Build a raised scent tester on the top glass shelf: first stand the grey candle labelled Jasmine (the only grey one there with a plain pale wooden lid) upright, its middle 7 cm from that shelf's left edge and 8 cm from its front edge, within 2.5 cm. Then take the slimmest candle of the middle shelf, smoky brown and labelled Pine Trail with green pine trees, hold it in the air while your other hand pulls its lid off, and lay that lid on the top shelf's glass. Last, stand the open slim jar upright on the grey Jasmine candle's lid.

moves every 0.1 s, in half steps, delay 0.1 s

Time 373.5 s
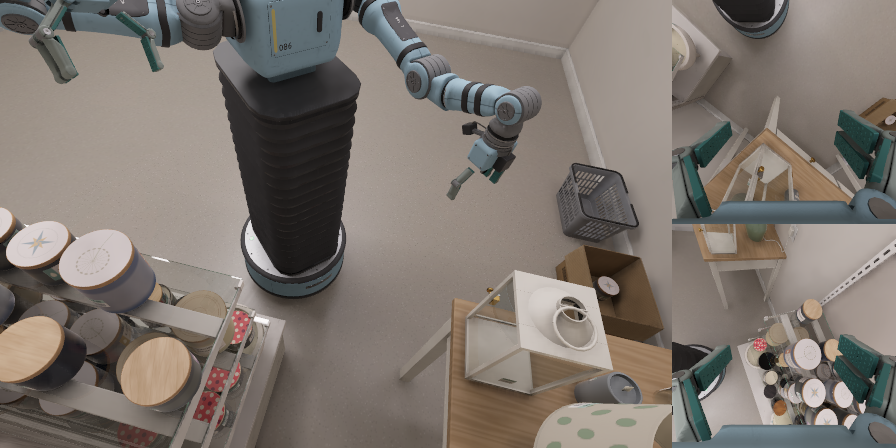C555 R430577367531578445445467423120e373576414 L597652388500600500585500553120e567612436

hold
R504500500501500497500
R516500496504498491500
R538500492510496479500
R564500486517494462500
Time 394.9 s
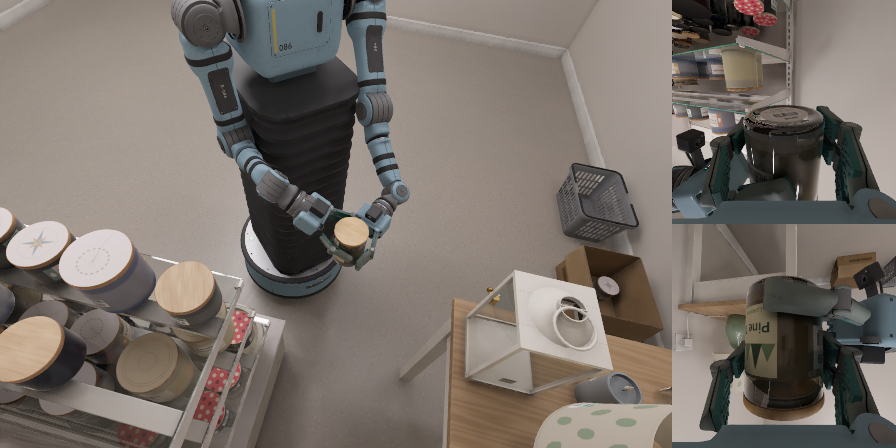C555 R527675360584541463541500591077e448663432 L524686359439508421579500439077e542648451

hold
hold
R500498500500500500519
hold
hold
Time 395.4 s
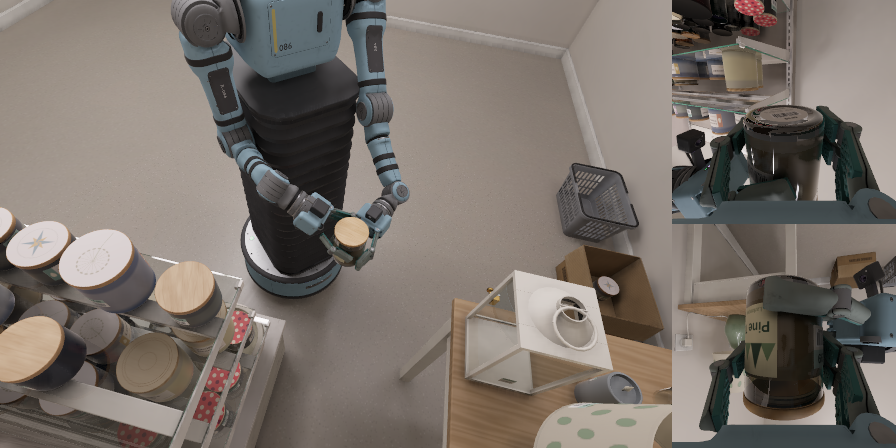C555 R528675360584541463541500591078e449663432 L524686359439508421579500439077e542648451

L500496500498500501500
hold
R499500503
R499496503501498506500
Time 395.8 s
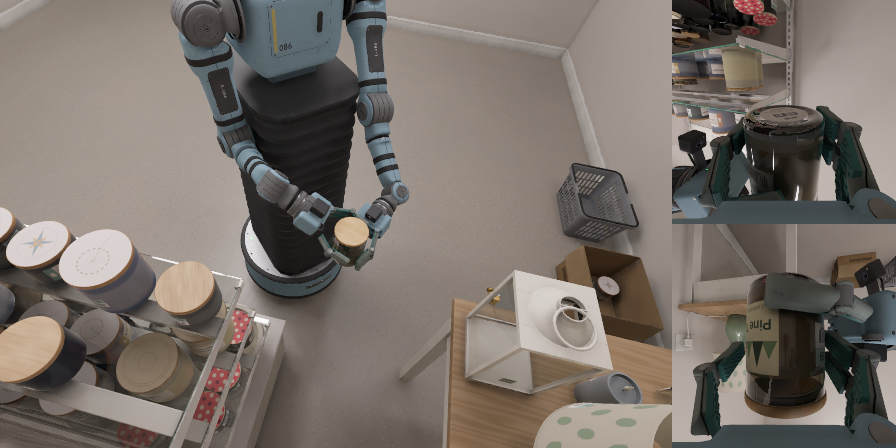C555 R528675360584541463541500591096e449663432 L524686359439507421579500439077e542647451

R497486504505496515500
R497476504510496524500
R496470502513494529500
R496466500513492534500
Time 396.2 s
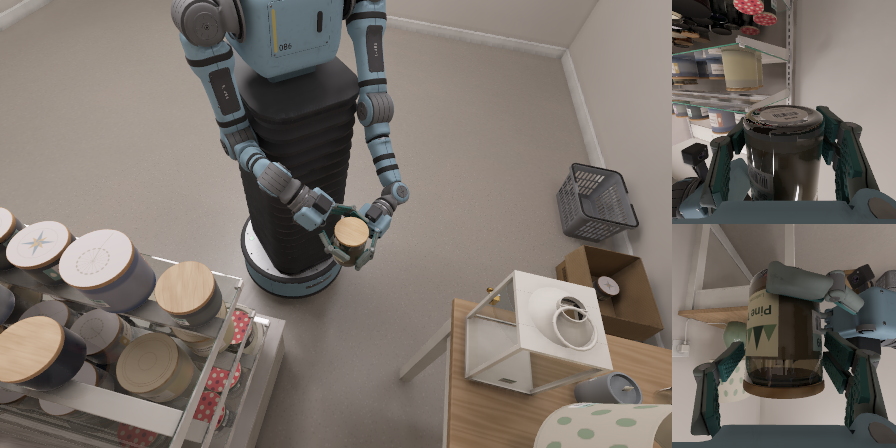C555 R527672360579552467539501592096e451662429 L524686359439507421579500439077e542647451

R494464501513492534500
R495466503514494533500
R495468503513494531500
R497472504511494526500
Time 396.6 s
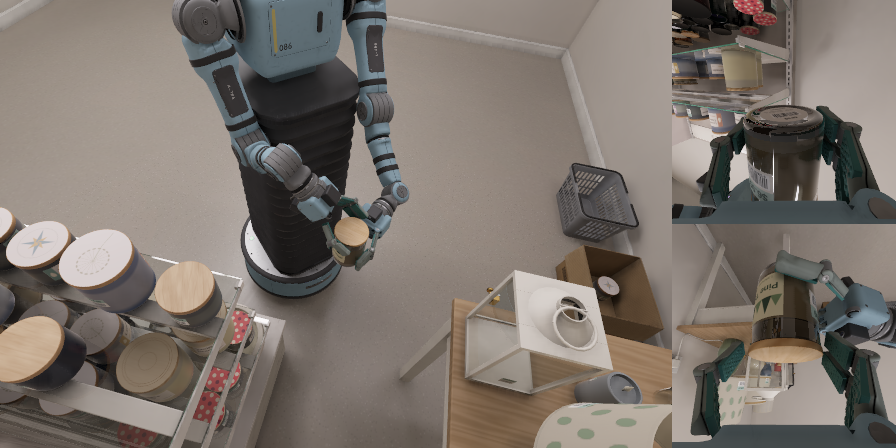C555 R526665361566571476534501594096e461658420 L524686359439507421579500439077e542647451

R496480502508496521500
R496488502506498513500
R499494503503498505500
hold
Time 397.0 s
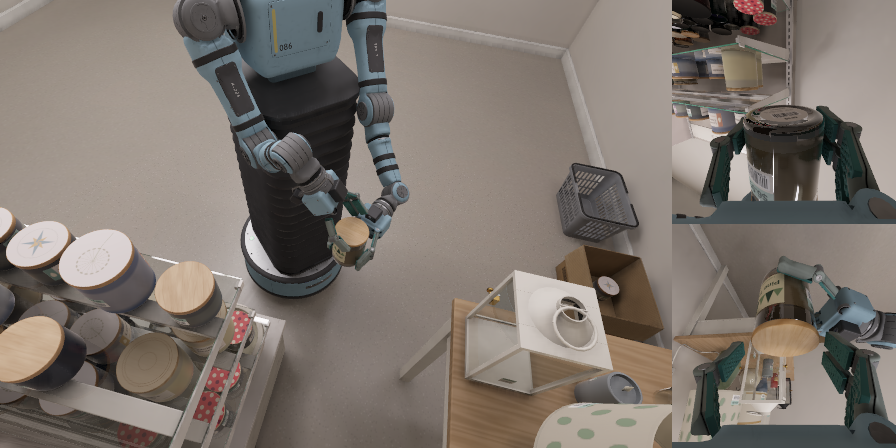C555 R525662361557580481532500595096e468653413 L524686359439507421579500439077e542647451

hold
R498498501
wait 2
R501498502500500500469
hold
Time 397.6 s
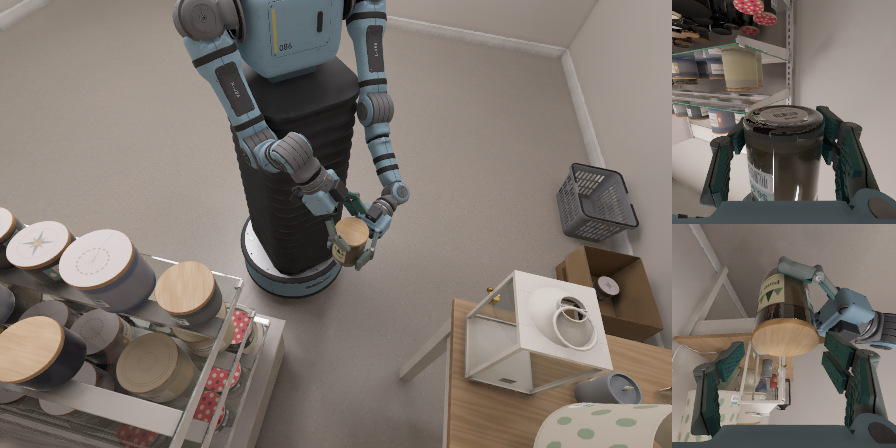C555 R525662361557580481531500595096e468653413 L524686359439507421579500439077e542647451

hold
hold
hold
hold
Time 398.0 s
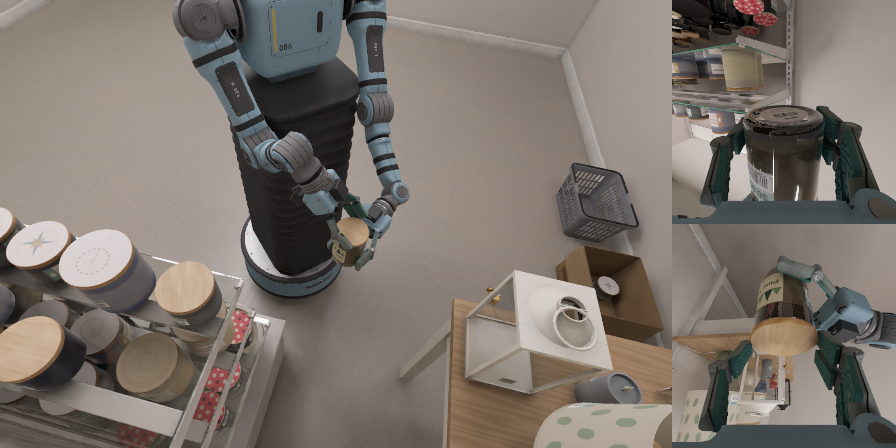C555 R525662361557580482531500595079e469652413 L524686359439508421579500439077e542647451

R498496501
R498488501
R500480500
R500472500
R499472503
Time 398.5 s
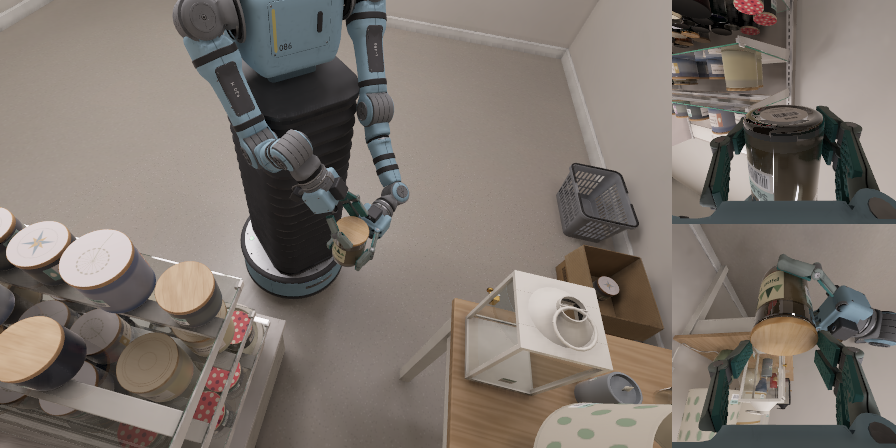C555 R525660361557580481531500595079e469652412 L524686359439507421579500439077e542647451

R499470503
R501476502
R500486500
hold
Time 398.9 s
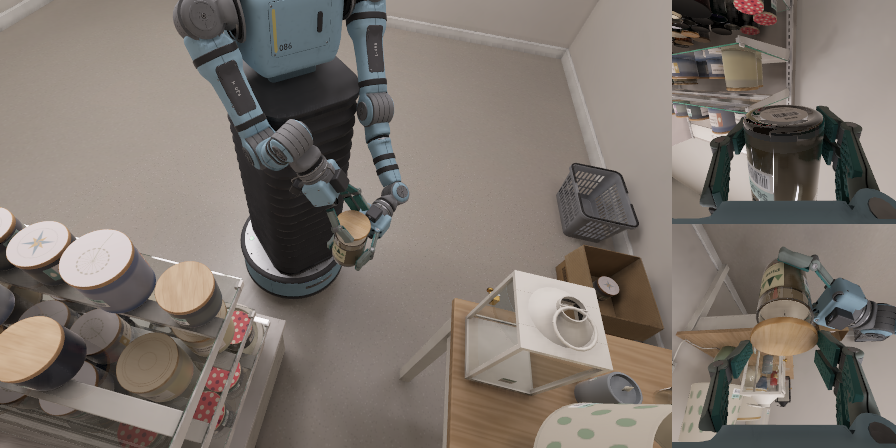C555 R525654361557580481531500595079e471650410 L524686359439507421579500439077e542647451

hold
hold
hold
R476498474500510500500
R452498444500520500500
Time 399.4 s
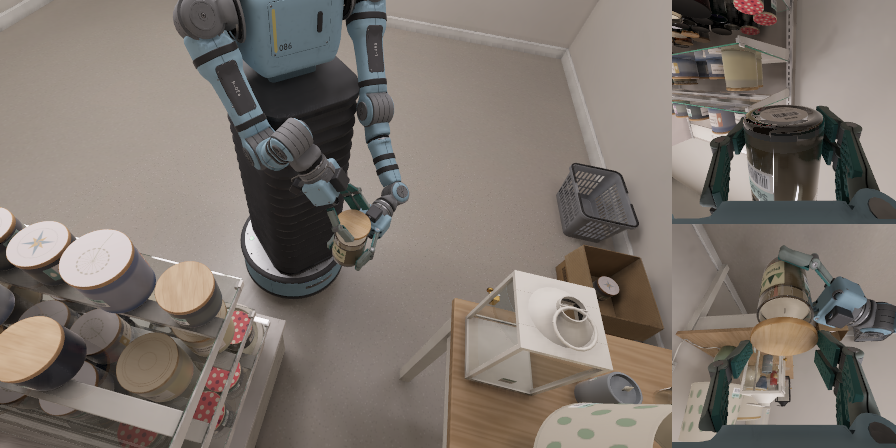C555 R525654361557580481531500595079e471650409 L524686359439507421579500439077e542647451

R434498421500526500500
R426498414498530501500
R423496413498532501500
R423496413498532501500
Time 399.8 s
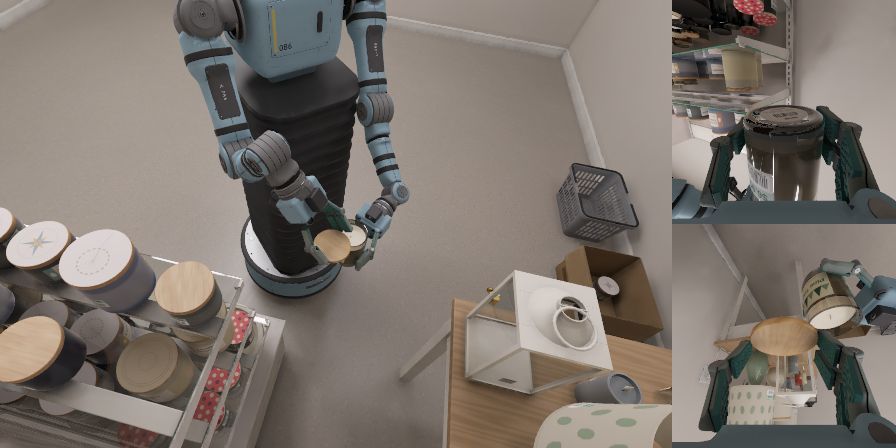C555 R511654344552580471549499587079e459648399 L524686359439507421579500439077e542647451

R422494412498532501500
R423494413498534501500
R421496414496534502500
R419496415496534502500
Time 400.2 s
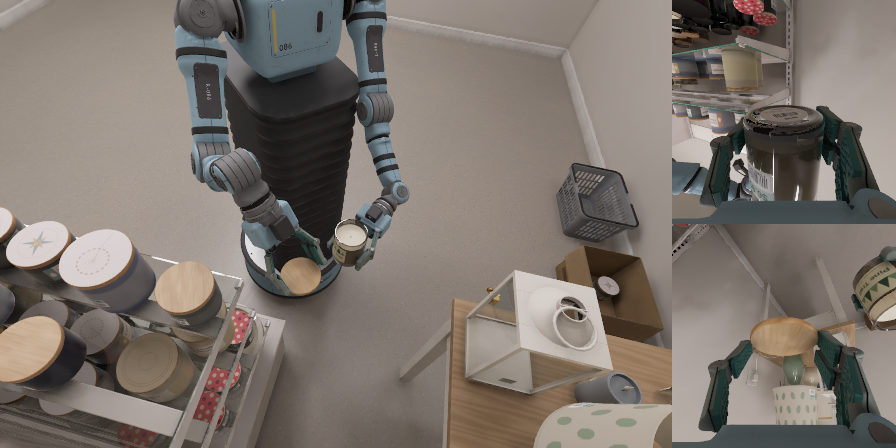C555 R496653325545581461567499574079e446643390 L524686359439507421579500439077e542647451

R418496416498534501500
R418494421497534499500
R412494423496534500500
R410496427496534502500
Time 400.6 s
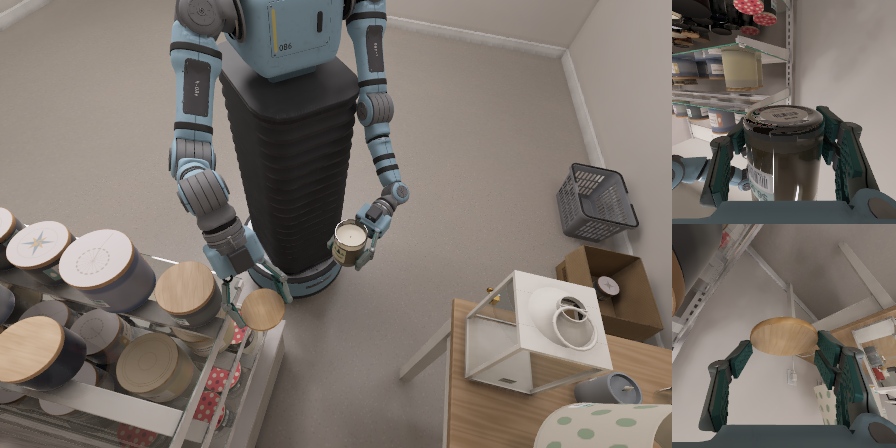C555 R481653310536581453581498559079e437637383 L524686359439507421579500439077e542647451

R406498429499534503500
R404498434499534503500
R400500438499534503500
R397502447499532503500
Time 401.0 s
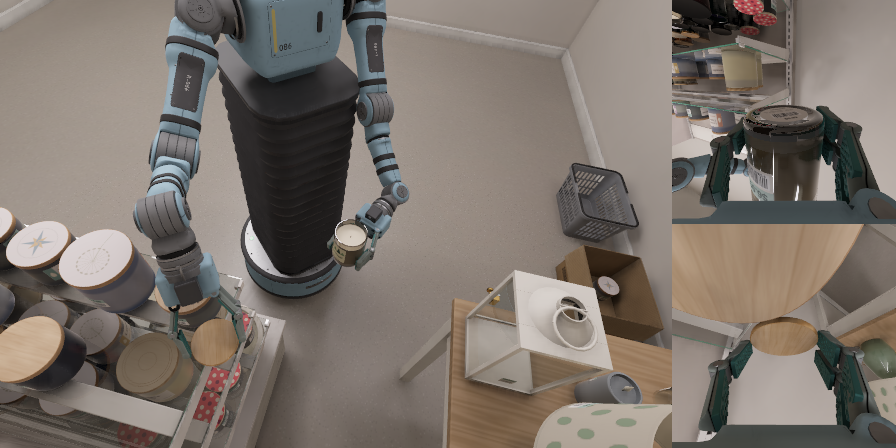C555 R460653293522581446593498536079e432629378 L524686359439507421579500439077e542647451

R393504451499534503500
R391506456499536503500
R394512464497536504500
R407518471495532503500
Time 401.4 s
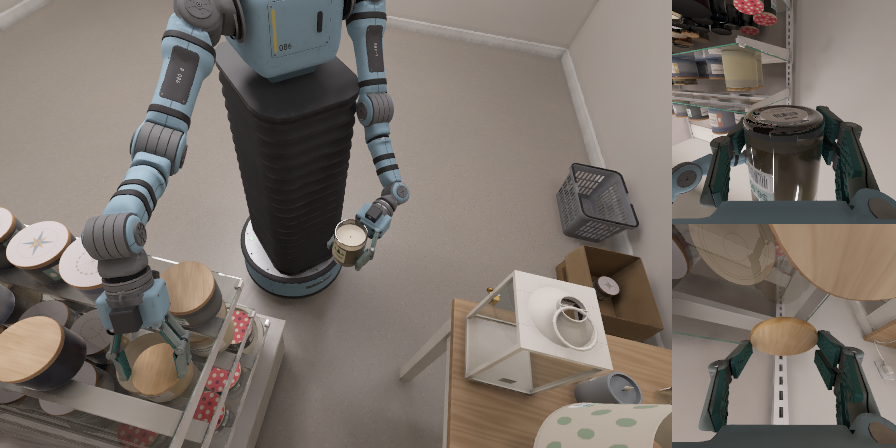C555 R441654283511582443599498516079e428620374 L524686359439507421579500439077e542647451

R432524480493524504500
R458526488496516504500
R480532496497508504500
R494536501
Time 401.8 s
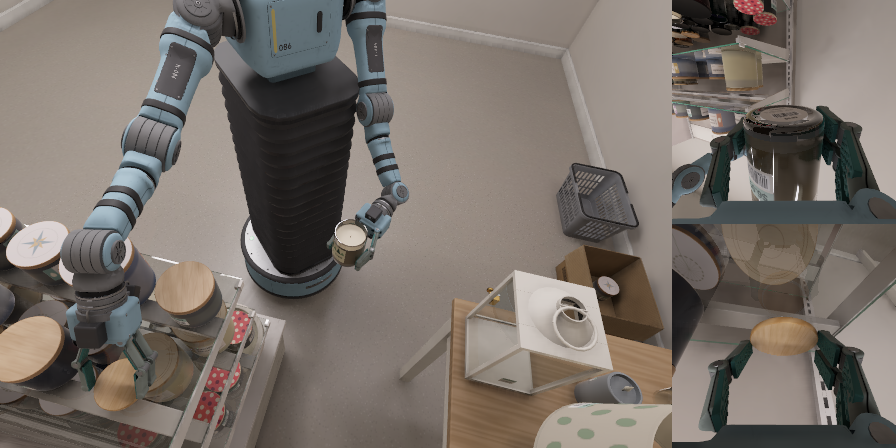C555 R425659278499580440600499498079e427616373 L524686359439507421579500439077e542647451

R501536502
R501532502
R501520502
hold
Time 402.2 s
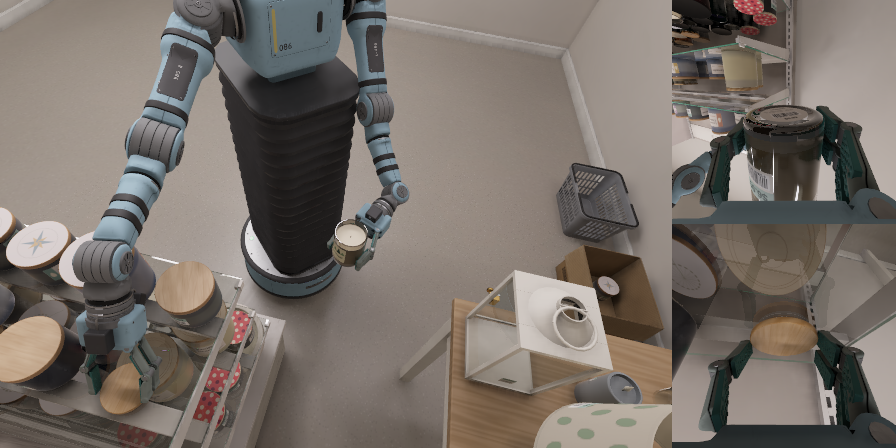C555 R425666278499580440600500497079e428617373 L524686359439507421579500439077e542647451

hold
hold
R501502502500500500515
hold
hold
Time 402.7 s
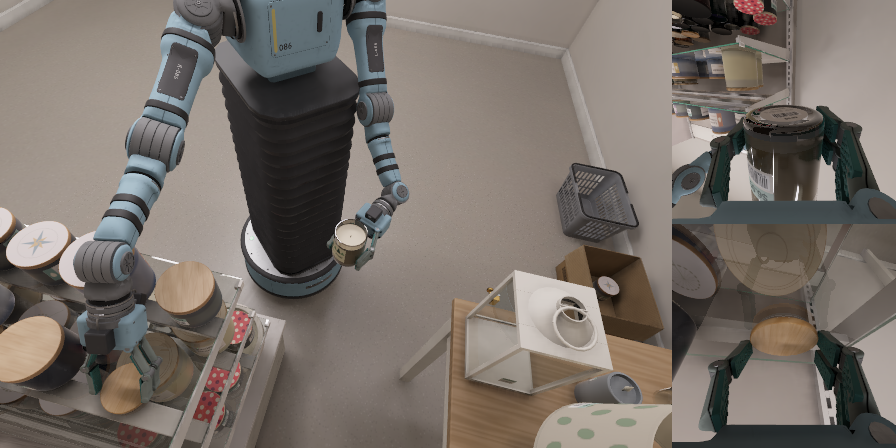C555 R425666278499580439600500497079e428617373 L524686359439507421579500439077e542647451

hold
R501494502
R504464503
R513436507500498500500
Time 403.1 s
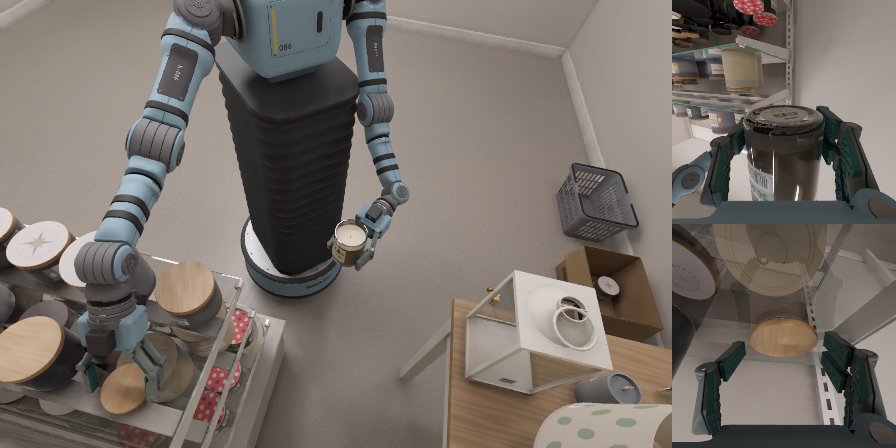C555 R425667278499580440600500497095e428617373 L524686359439507421579500439077e542647451

R538436519504484500500
R567456531507472501500
R589474543509466500500
R600482548509466500500
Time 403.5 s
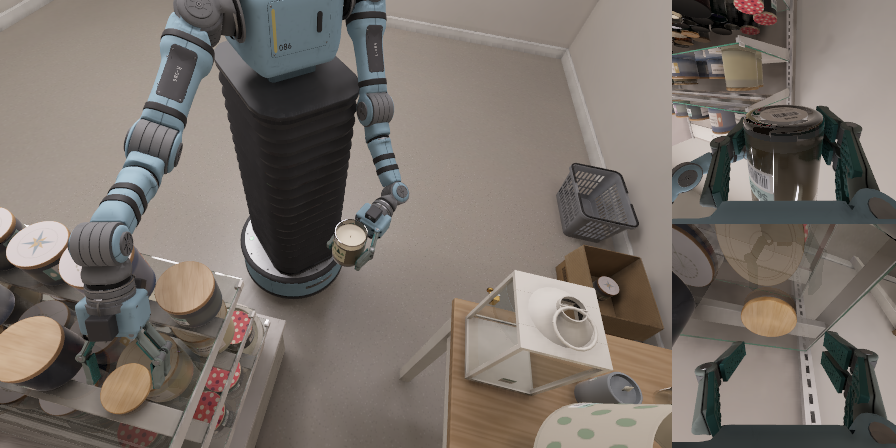C555 R430656280502581441600500504095e427620374 L524686359439507421579500439077e542647451

R602488552506468499500
R601492554506468499500
R598496558504468500500
R596496562502466499500
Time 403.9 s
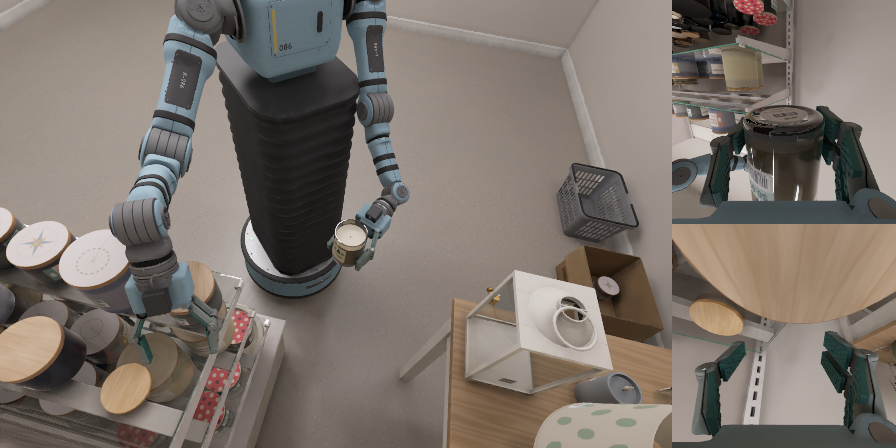C555 R452653292515583447596501529095e430626377 L524686359439507421579500439077e542647451

R593498570497466499500
R589500574497466499500
R582500579497466499500
R580500583498464496500
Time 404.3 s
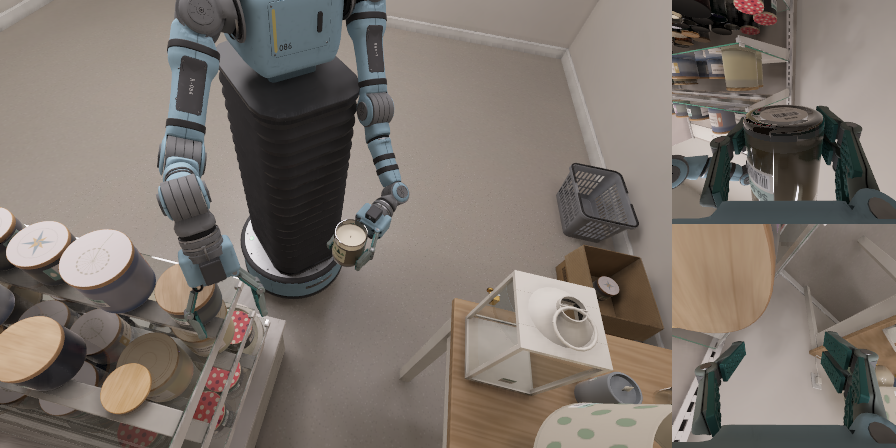C555 R471652305526582449587503549095e434635382 L524686359439507421579500439077e542647451

R574502586498466496500
R570504590499466494500
R567504594501466493500
R566504596504466494500
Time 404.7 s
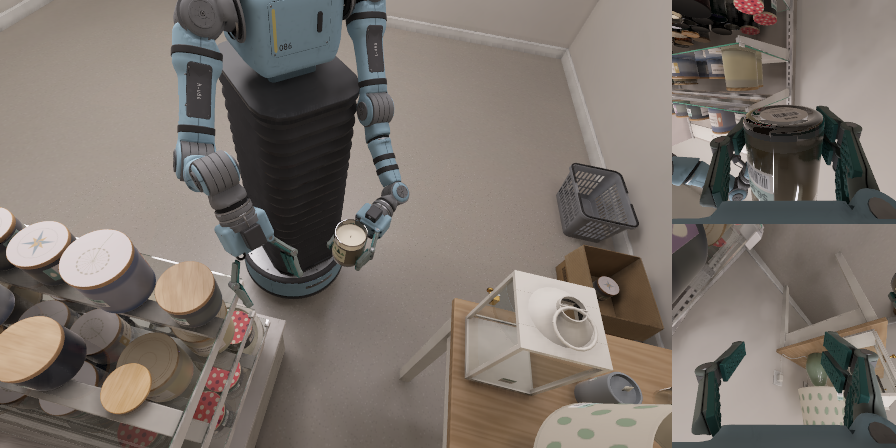C555 R486652322539580454574503568095e437643389 L524686359439507421579500439077e542647451

R568506596504466494500
R569508593505466493500
R570512590504466491500
R573518587502468490503
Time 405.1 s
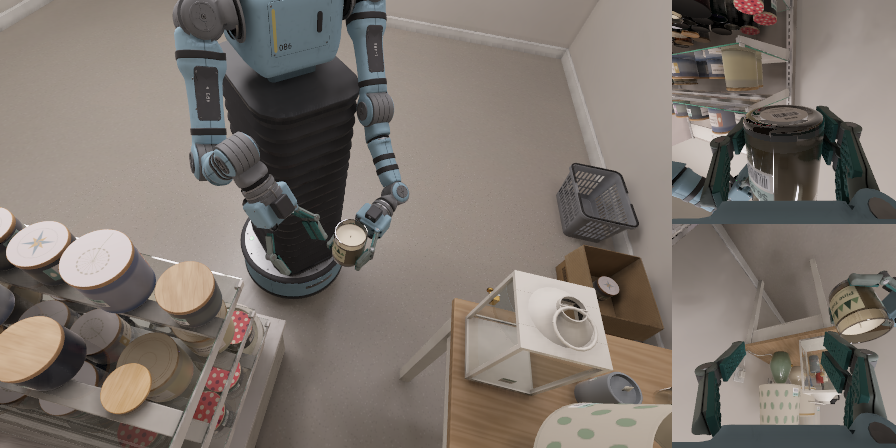C555 R498653339550579463559501581095e443650397 L524686359439507421579500439077e542647451

R572524580500470491500
R569528571496472493506
R554524554495478494500
R537518538496484496500
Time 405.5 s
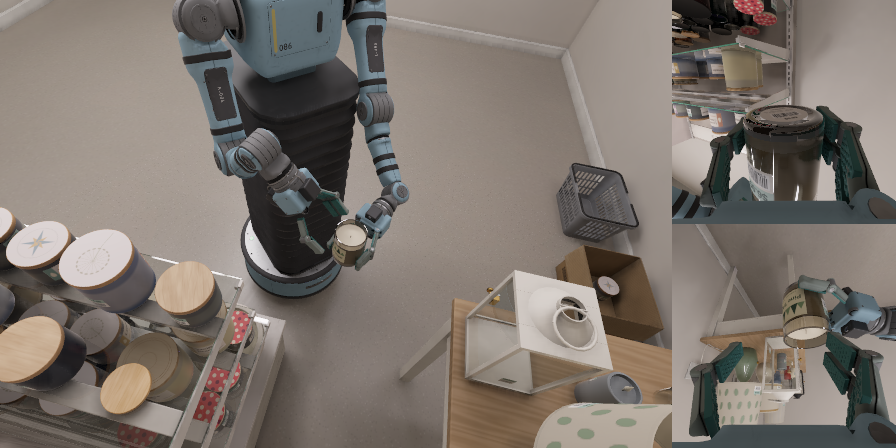C555 R514658358561575476538499592101e454656409 L524686359439507421579500439077e542647451

R517510521498492496500
R507504510
hold
hold
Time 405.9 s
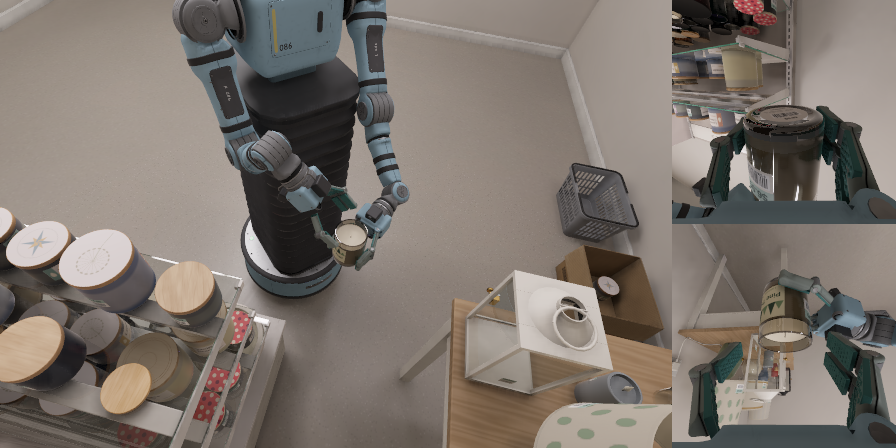C555 R519661363564573478532500595101e458657415 L524686359439507421579500439077e542647451

R513518498
R524536495
R528544493
R528544493
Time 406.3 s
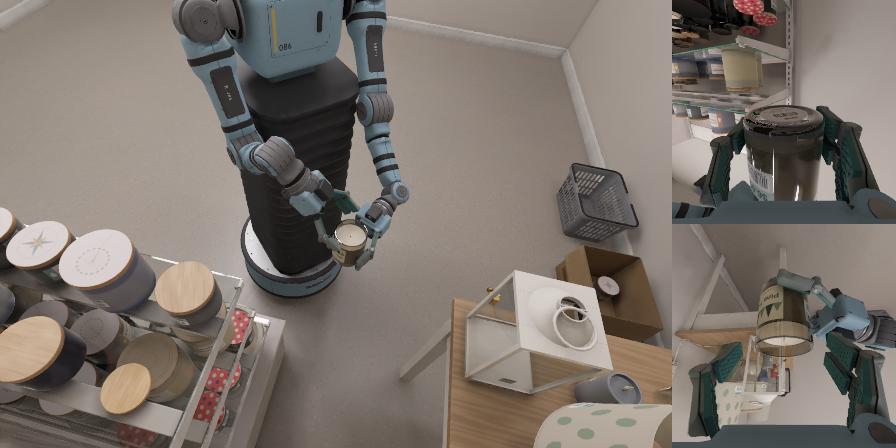C555 R521665362565573479531499595101e459657417 L524686359439507421579500439077e542647451

R523538493
R518528495
R508514498
R503506501
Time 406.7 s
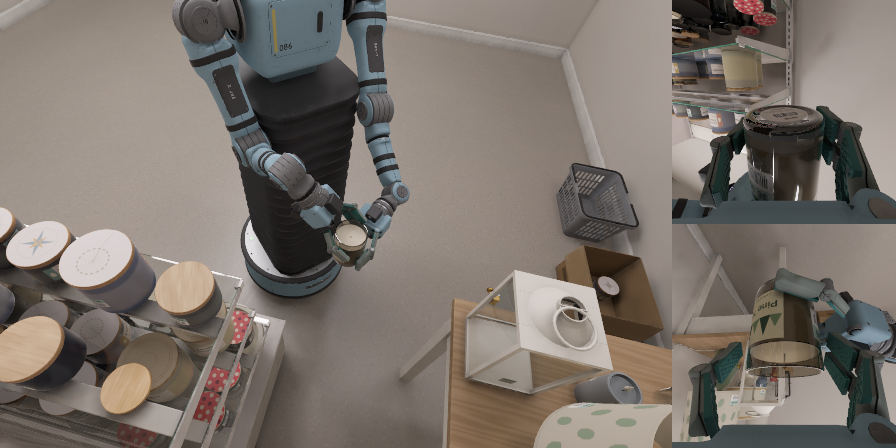C555 R527673361565574479531499595101e462657419 L524686359439507421579500439077e542647451

hold
hold
hold
R500498500500500500463
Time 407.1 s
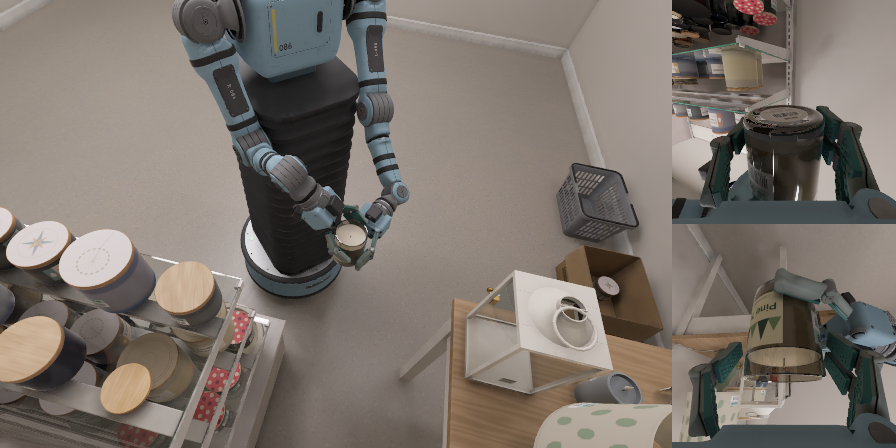C555 R527674360565573479531500595101e462658419 L524686359439507421579500439077e542647451

hold
hold
hold
hold
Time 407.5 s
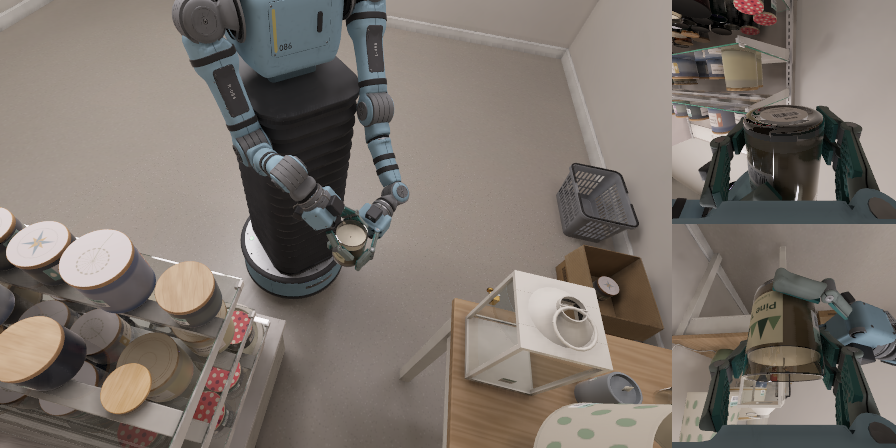C555 R527674360565573479531499595078e462657419 L524686359439507421579500439077e542647451

hold
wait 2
L501498502500500500525
hold
R501498502
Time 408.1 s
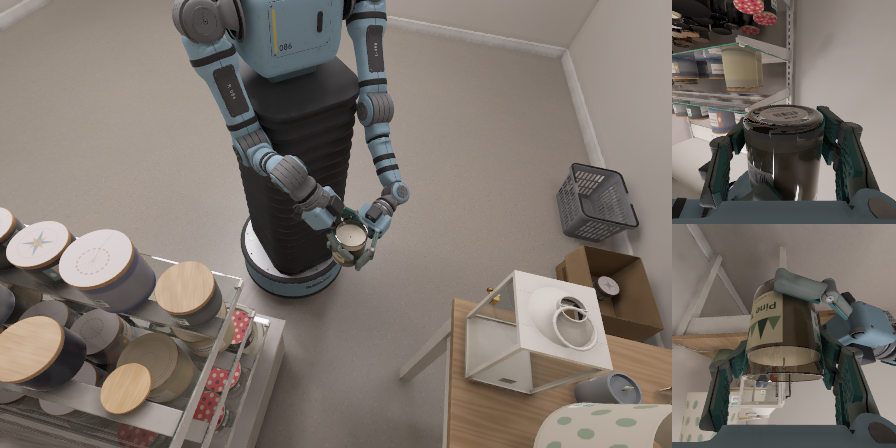C555 R527674360565573479531499595078e462658419 L524686359439507421579500439078e542647451

hold
hold
L498500501
L510500515
L529498539
